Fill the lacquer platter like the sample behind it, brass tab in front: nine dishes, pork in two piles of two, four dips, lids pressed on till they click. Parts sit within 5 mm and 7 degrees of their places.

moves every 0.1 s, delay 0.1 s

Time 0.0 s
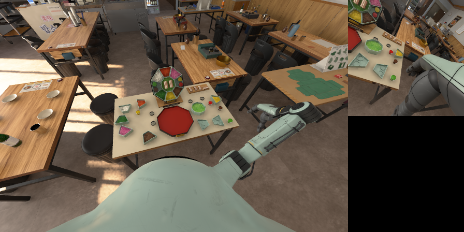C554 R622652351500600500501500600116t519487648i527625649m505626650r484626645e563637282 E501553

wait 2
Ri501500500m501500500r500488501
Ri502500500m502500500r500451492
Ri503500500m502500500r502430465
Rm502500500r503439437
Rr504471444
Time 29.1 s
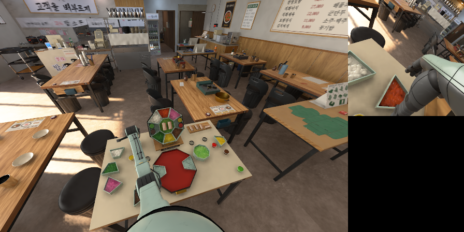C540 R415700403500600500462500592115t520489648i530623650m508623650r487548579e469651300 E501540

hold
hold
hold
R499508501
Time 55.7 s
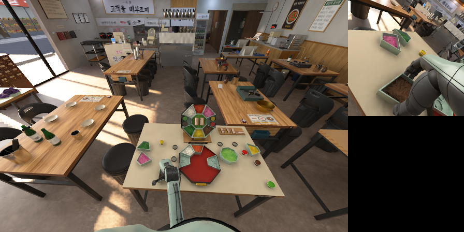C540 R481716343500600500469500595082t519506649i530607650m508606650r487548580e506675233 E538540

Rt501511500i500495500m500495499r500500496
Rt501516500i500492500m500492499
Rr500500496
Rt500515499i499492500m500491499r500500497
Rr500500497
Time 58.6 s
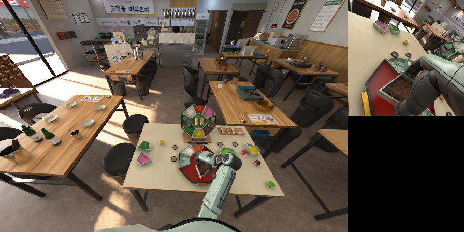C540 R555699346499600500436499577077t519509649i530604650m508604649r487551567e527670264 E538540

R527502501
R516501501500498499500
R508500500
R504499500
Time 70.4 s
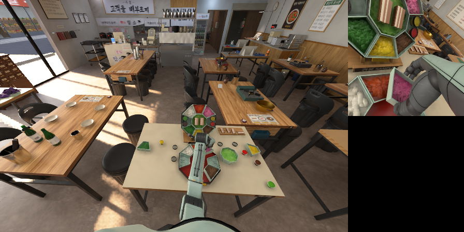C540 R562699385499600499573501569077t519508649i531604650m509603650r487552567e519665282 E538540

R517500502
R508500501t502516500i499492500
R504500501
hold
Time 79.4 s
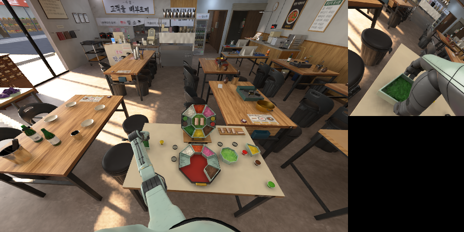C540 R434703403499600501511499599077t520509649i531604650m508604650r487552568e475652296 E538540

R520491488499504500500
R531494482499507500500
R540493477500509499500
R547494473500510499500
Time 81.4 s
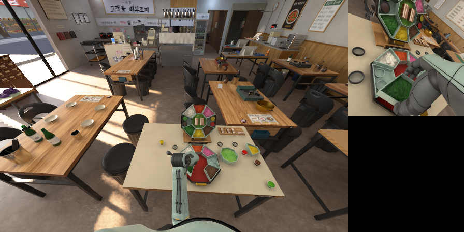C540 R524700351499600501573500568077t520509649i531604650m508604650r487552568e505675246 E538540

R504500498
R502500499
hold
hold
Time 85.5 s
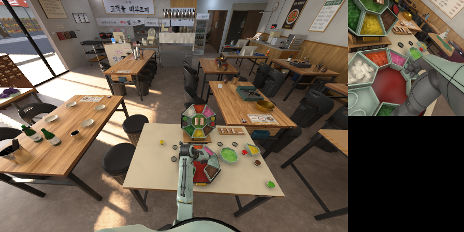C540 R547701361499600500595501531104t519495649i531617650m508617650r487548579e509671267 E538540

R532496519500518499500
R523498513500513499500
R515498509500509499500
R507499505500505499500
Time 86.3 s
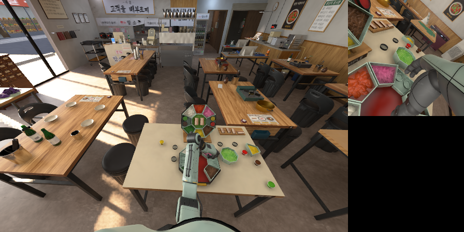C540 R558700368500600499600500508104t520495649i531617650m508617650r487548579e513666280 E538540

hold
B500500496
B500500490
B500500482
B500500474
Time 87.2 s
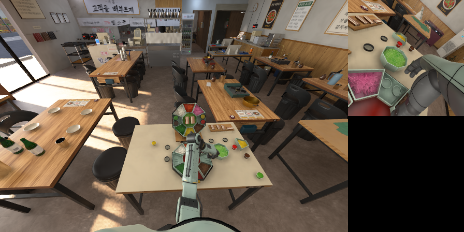C540 R558700368500600499600500508104t520495649i531617650m508617650r487548579e513666280 E538540

B500500444
R501499500 B500500441
B500500438
B500500436
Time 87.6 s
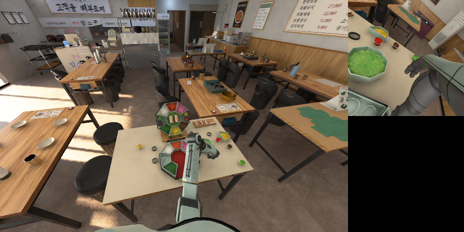C540 R558700368500600499600500508104t520495649i531617650m508617650r487548579e513666280 E538540

B500500433
B500500433
B499500433
B499500434
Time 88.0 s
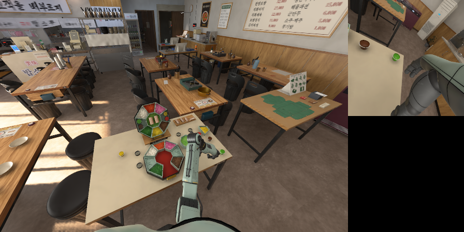C540 R558700368500600499600500508104t520495649i531617650m508617650r487548579e515666279 E538540

B500500436
B500500439
B500500442
B500500446
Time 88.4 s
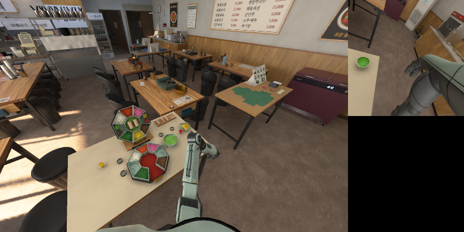C540 R558700368500600499600500508104t520495649i531617650m508617650r487548579e513666280 E538540

B500500451
R499500500 B500500457
B500500463
B500500470
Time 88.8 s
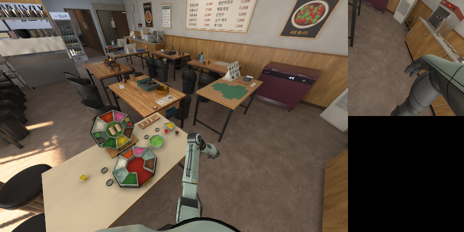C540 R558700368500600499600500508104t520495649i531617650m508617650r487548579e514666280 E538540

B500500477
R499500500 B500500485
B500500492
B502500499
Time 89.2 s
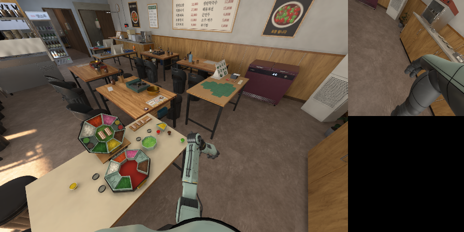C540 R558700368500600499600500508104t520495649i531617650m508617650r487548579e513666280 E538540

B507500508
R500500501 B514500517
B522500526
R500501502 B529501534
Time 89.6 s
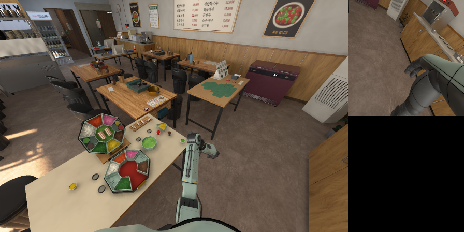C540 R558699368500600500600500508104t520495649i531617650m508617650r487548579e513666281 E538540

B536501543
B542502548
R500501501 B547502553
B551503557
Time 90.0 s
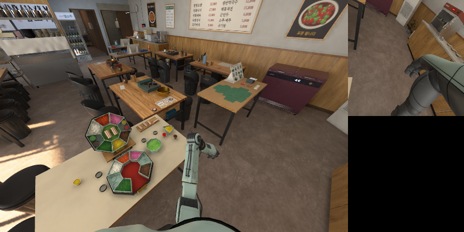C540 R558699368500600500600500508104t520495649i531617650m508617650r487548579e514666283 E538540

B555503561
R499500501 B557503563
B558504565
B559504566
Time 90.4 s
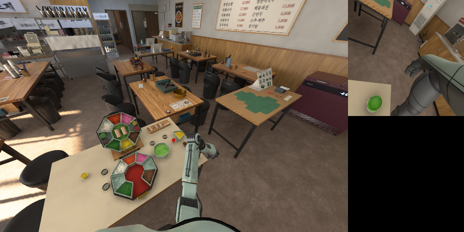C540 R557700368500600499600500508104t520495649i531617650m508617650r487548579e513666283 E538540

B559504563
B557503561
B553503559
B550503556
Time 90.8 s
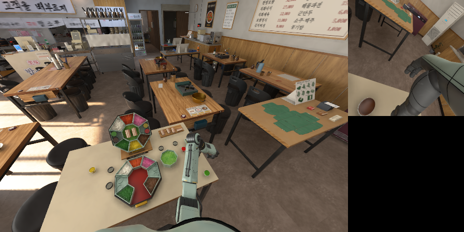C540 R557700368500600499600500508104t520495649i531617650m508617650r487548579e513666283 E538540

B545503551
B540502543
B534502535
B527501529
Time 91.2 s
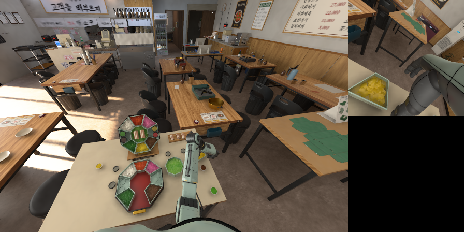C540 R557700368500600499600500508104t520495649i531617650m508617650r487548579e513666281 E538540

R500499499 B520501521
R500499498 B512501513
R501499498 B505501506
hold
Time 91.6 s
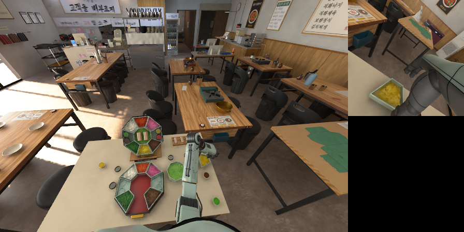C540 R558700368500600499600500508104t520495649i531617650m508617650r487548579e513666280 E538540

hold
hold
hold
R500506503 B500500500
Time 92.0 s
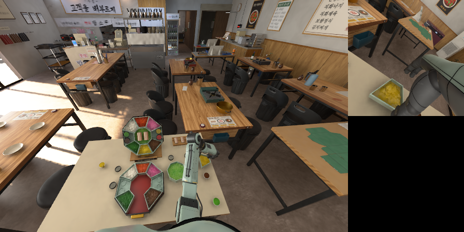C540 R558700368500600499600500508104t520495649i531617650m508617650r487548579e513666280 E538540

R500511504
R500517505501499500500
R500521505
R500523503
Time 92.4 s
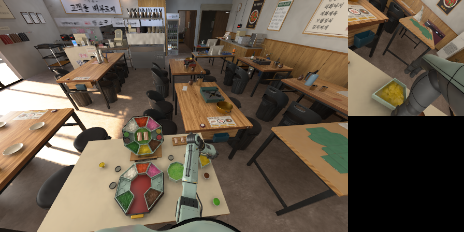C540 R558706370500600500600500509104t520495649i531617650m508617650r487548579e513666280 E538540

R500520501t500502500i500498500m500498500
R500517500t500506500i500494500m500495500
R500513500t500509500i500491500m500491500
R500509500t500510500i500490500m500489500
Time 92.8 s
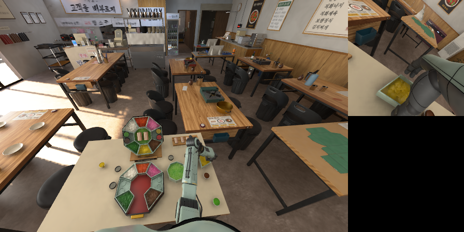C540 R558714370500600500600500509096t520499649i531613650m508614650r487548579e513667279 E538540

R500505500t500511500i500490500m500489500
Rt500505500i500499500m500495500
Rt499500500m500499500
Rt500505500i499497500m500498500
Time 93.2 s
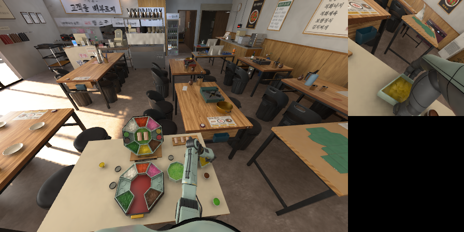C540 R558716371500600500600500509081t520507649i531607650m508605650r487548579e513667279 E538540

Rt500511500i499493500m500495499r500500497
Rt501516500i499490500m500492499r500500496
Ri500492500
Rt501516499i500491500m500491499r500500497
Rr500500497
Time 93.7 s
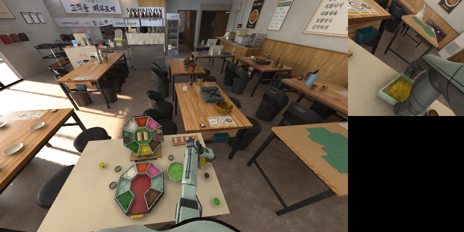C540 R558716371500600500600500509077t520509649i531604650m508604649r487548575e513667279 E538540

Rr500500497
Rr500500497
R500496500r500501497
R500490500
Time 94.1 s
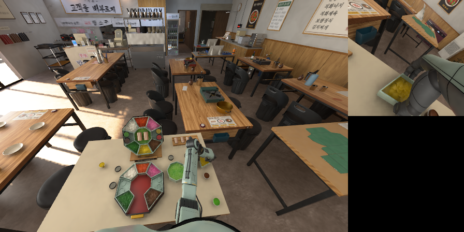C540 R558715370500600500600500509077t520508649i531604650m508604649r487549571e513667279 E538540

R500483500r500501497
R500478500
R500473500
R499471499r499502499
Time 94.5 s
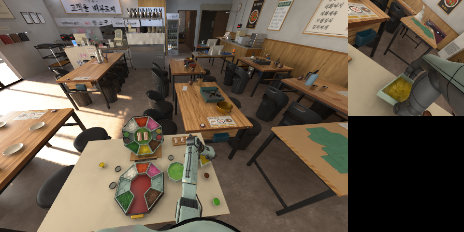C540 R558705370500600501600499509077t520508649i531604650m508604649r487550569e513666280 E538540

R491480494499496500500
R480491488499492500500
R468496480500488500500
R460495475500484501500
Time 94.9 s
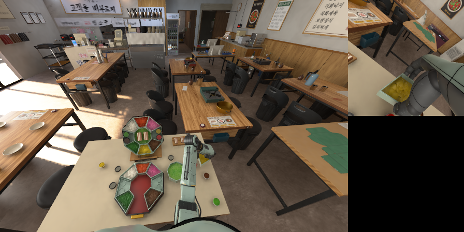C540 R547700364501600500597499524077t520508649i531604650m508604649r486552568e510669273 E538540

R455494471500482501500
R452495469500481500500
R449496468499480500500
R449496468499480501500
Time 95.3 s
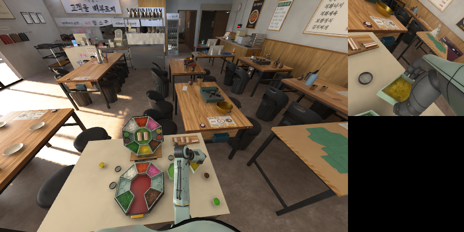C540 R526698350501600501586499551077t520508649i531603650m508604649r486552568e505674254 E538540

R450497469499480501500
R449498469499480501500
R449499469499480501500
R450499468499480501500
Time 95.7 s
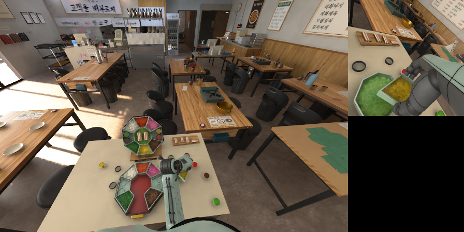C540 R504697337502600500567499574077t520508649i531603650m508604649r486552568e506675237 E538540

R450499468499479502500
R449500469499479502500
R449501469499480501500
R449502469499480501500
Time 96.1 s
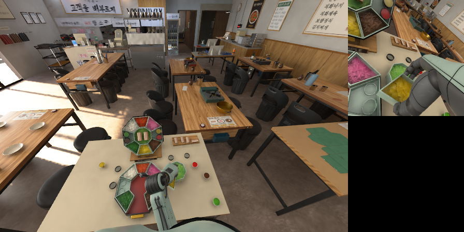C540 R485697325502600501545499589077t520508649i531603650m508604649r486552568e512674226 E538540

R449503469499480502500
R449503468499480502500
R449503468499480502500
R450504470499480501500
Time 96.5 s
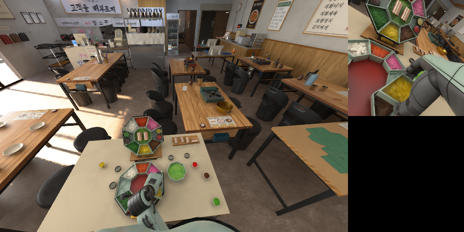C540 R462698311501600501516499599077t520508649i531603650m508604649r486552568e520673225 E538540

R455504473499482501500
R462503477499485501500
R473503484498489501500
R484502490498493501500
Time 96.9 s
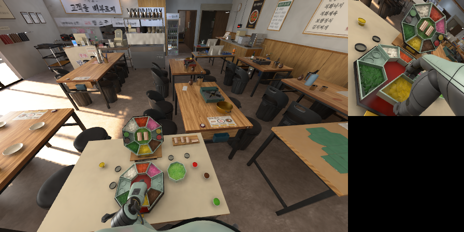C540 R446699301502600501494499600077t520508649i531603650m509604649r486552568e521674229 E538540

R491501495499496502500
R495500498
R498500499
hold
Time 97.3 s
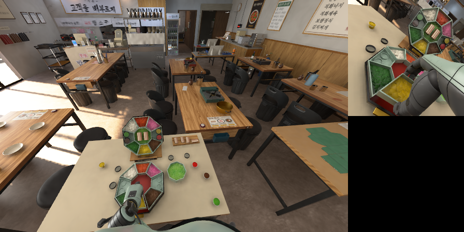C540 R444700299500600500490500600077t520508649i531603650m508604649r486552568e521674230 E538540

hold
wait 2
R501505499
R502510498
R502514498
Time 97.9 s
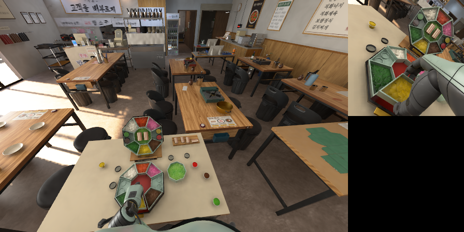C540 R444702299500600500490500600077t520508649i531603650m508604649r486552568e522674229 E538540

R501517499
R501517500
R500516500
R500513500
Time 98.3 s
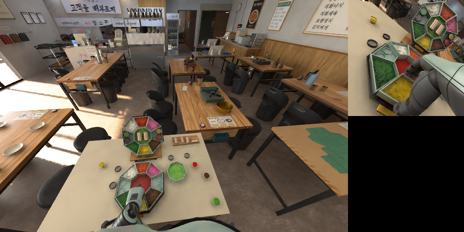C540 R444710299500600500490500600077t520508649i531603650m509604649r486552568e525673228 E538540

R500510500
R501507500
R501504500t501512500i499494500m499494500
R500501500t500504500i500498500m500498500
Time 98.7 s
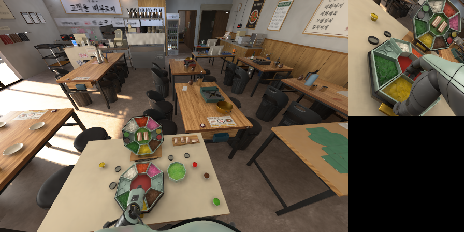C540 R444713299500600500490500600077t520508649i531603650m508604649r486552568e525673227 E538540

Rt500499500i500501500m500501500
R500501500
Ri500501500m500501500
Rt500499500i500501500m500501500
R500500500500500499500t500497500i500503500m500503500
Rt500493500i500506500m500506500r500499503
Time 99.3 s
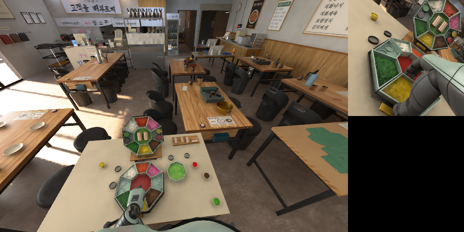C540 R444713299500600500490500600082t520506648i531606650m508606650r486552568e525673228 E538540

Ri500506500m500506500r501498507
Rt500496500r501497508
Rr500498507
Rr500499505
